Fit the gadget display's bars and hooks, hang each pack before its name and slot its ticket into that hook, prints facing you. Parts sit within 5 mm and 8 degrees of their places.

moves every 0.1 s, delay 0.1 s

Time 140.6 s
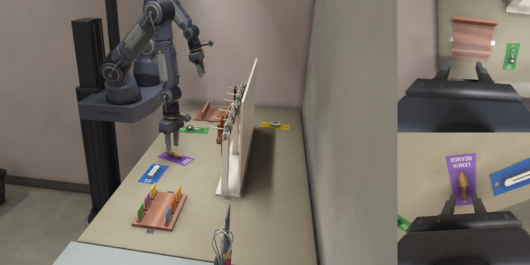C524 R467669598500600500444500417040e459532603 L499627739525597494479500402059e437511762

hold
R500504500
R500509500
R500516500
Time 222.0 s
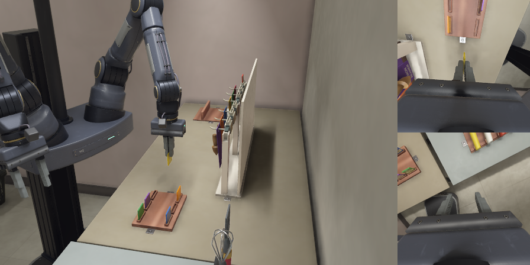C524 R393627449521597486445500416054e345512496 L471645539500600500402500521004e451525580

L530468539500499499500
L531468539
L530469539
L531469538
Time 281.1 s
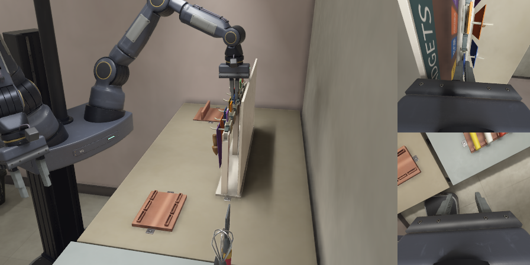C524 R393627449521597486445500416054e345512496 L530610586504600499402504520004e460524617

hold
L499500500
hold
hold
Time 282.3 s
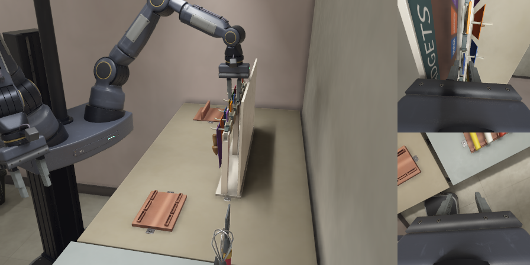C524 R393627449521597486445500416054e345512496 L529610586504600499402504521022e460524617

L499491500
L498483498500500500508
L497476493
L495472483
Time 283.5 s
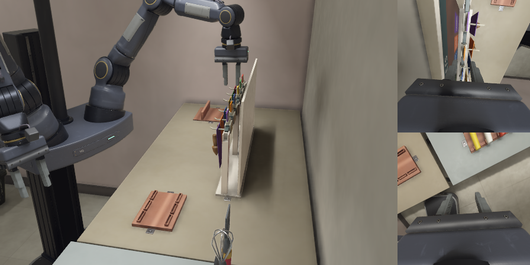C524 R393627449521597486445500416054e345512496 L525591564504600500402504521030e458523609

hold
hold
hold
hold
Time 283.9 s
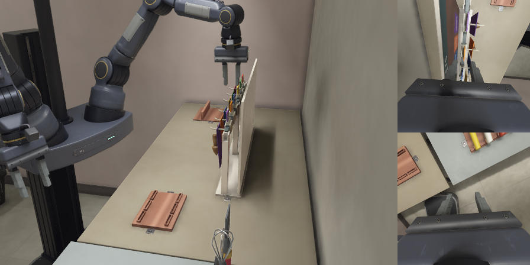C524 R393627449521597486445500416054e345512496 L525591564504600500402504521030e458523609

hold
hold
hold
hold
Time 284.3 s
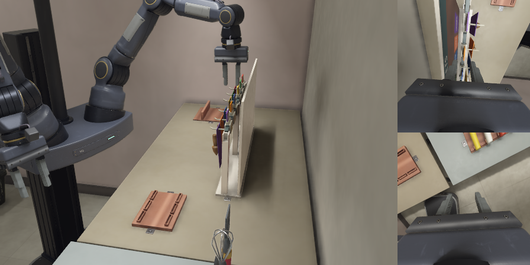C524 R393627449521597486445500416054e345512496 L525591564504600500402504521030e458523609

done
